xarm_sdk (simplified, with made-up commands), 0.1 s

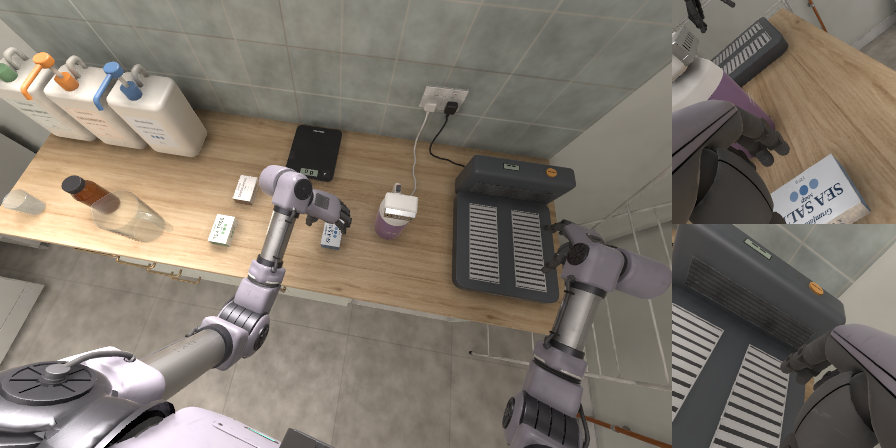R 592 -424 140, 0 0 -100, 100 0 0, 96, tips 15 -12 123, 26 105 124, 5 106 125, -16 106 122, -40 102 103. L 465 146 83, 0 -1 -100, -21 98 -1, 88, tips 15 5 124, 25 -98 126, 5 -98 125, -15 -99 122, -38 -96 106. Base. Camera 212 20 817, 34 13 -93, 36 -93 0
right.set_servo_cartesian([592.3, -424.4, 139.9, 179.9, -0.1, 90.0])
right.set_gripper_position(850)
right.move_thumb(15.0, -12.0, 123.1)
right.move_index(25.9, 105.4, 124.4)
right.move_middle(5.0, 106.3, 125.3)
right.move_ring(-16.1, 106.2, 121.7)
right.move_little(-39.7, 102.0, 103.2)
left.set_servo_cartesian([464.6, 145.9, 82.7, -179.6, 0.2, -168.0])
left.set_gripper_position(779)
left.move_thumb(14.9, 4.7, 124.5)
left.move_index(25.2, -98.1, 125.5)
left.move_middle(5.0, -98.4, 125.3)
left.move_ring(-15.4, -98.8, 121.7)
left.move_little(-38.5, -96.4, 106.1)
base.move(0.0, 0.0, 0.0)

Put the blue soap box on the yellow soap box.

right.set_servo_cartesian([592.1, -424.6, 139.7, 180.0, 0.0, 90.0])
left.set_servo_cartesian([464.1, 145.6, 82.6, -179.5, 0.2, -167.9])
left.set_gripper_position(776)
left.move_thumb(15.2, 4.7, 123.8)
left.move_index(25.0, -98.4, 125.1)
left.move_middle(5.0, -99.2, 125.2)
left.move_ring(-15.8, -97.9, 121.7)
left.move_little(-38.3, -96.5, 106.4)
base.move(-5.1, 22.9, -4.2)
